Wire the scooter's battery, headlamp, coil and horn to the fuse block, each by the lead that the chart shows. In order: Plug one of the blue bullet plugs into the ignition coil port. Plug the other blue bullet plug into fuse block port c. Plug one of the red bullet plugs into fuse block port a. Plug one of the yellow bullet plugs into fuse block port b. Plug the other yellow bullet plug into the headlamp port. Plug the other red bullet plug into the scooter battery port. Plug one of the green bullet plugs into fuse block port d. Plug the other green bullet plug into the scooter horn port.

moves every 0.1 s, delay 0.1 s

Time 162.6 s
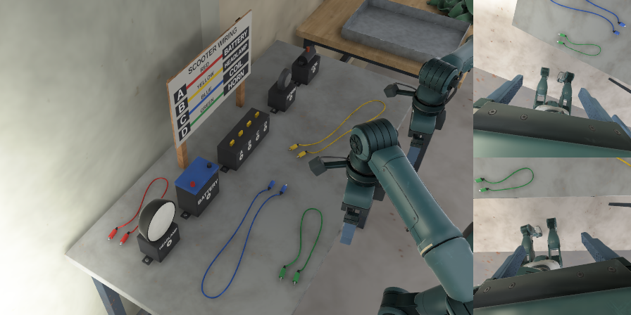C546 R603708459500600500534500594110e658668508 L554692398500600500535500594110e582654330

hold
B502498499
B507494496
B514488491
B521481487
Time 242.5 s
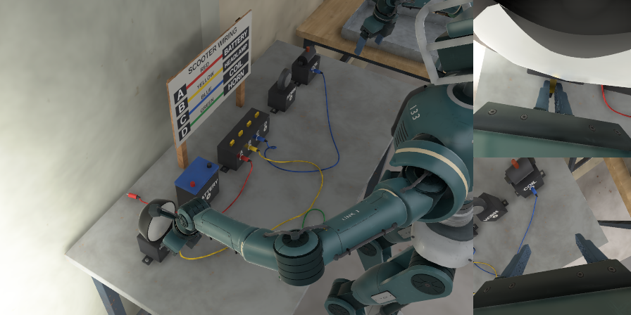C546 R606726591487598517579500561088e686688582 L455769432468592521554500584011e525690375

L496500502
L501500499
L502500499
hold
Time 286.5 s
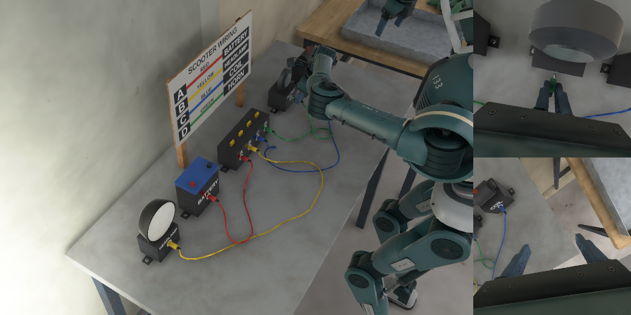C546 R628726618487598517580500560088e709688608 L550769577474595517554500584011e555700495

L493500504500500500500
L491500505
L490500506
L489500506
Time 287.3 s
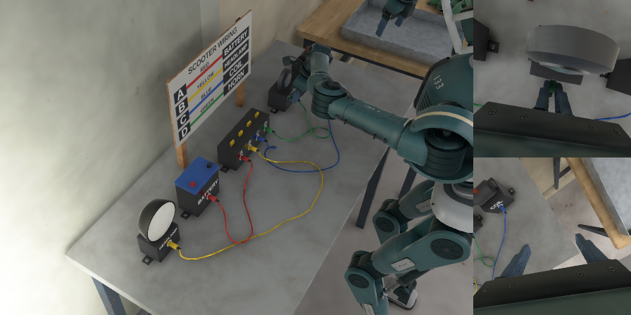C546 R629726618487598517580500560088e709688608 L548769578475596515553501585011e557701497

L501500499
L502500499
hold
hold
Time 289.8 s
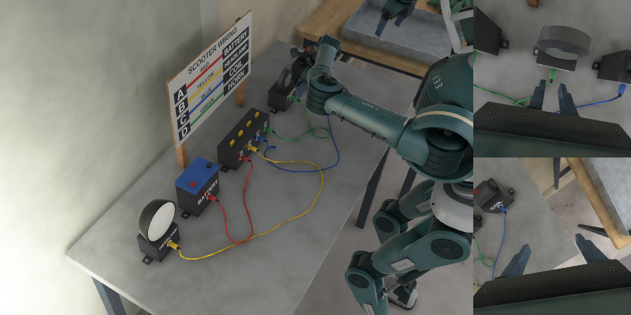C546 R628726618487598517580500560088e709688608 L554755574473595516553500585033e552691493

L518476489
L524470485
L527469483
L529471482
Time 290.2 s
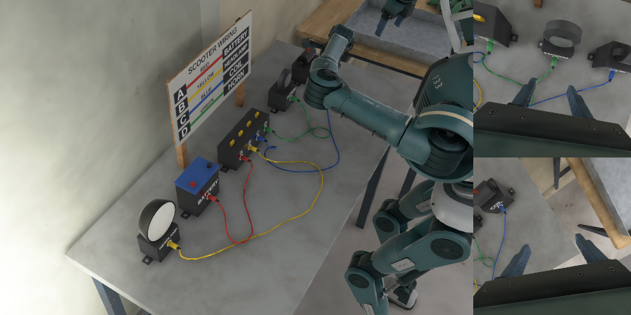C546 R628726618487598517580500560088e709688608 L563743569473595517554500584065e550683490

L528475483
L525479485
L518485489
L511492494
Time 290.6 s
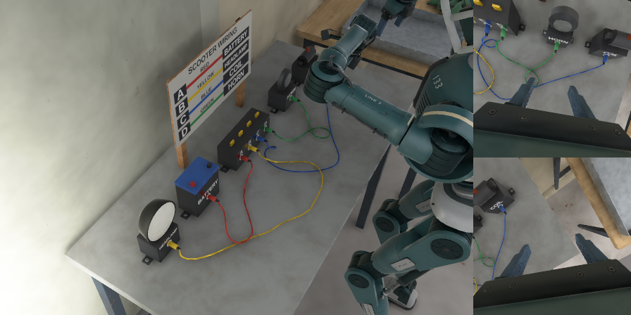C546 R628726618487598517580500560088e709688608 L574733562473595517554500584065e550677489

L505496497
hold
hold
hold
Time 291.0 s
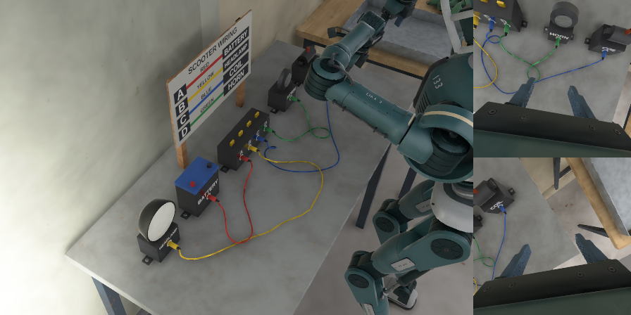C546 R628726618487598517580500560088e709688608 L576731560473595516553501584065e550677488

hold
hold
hold
hold
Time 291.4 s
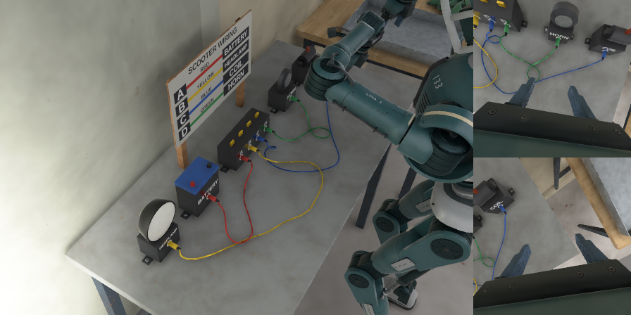C546 R628726618487598517580500560088e709688608 L576731560473595516553501585065e550677489

hold
hold
hold
hold
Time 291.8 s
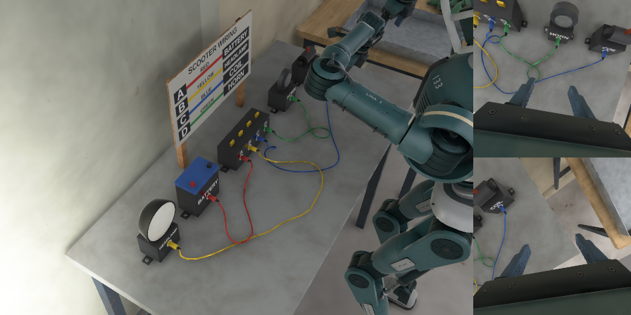C546 R628726618487598517580500560088e709688608 L576731560473595516553501585065e550677489

done
